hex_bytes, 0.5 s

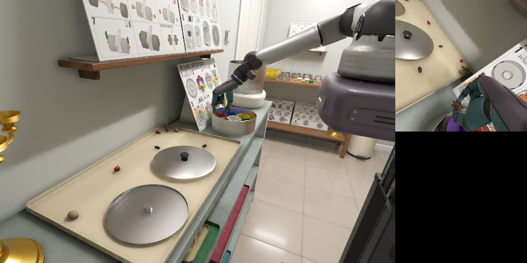R 111 296 907, 0 100 0, -100 0 -4, 13, tips 15 28 124, 16 67 125, 7 45 64, -10 41 58, -22 41 52. Base. Camera 400, 2 40 92, 100 -4 0

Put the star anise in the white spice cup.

4FA51483D8088178CCFFF7FE7FB80C800800800800800800800800800800800800800800800
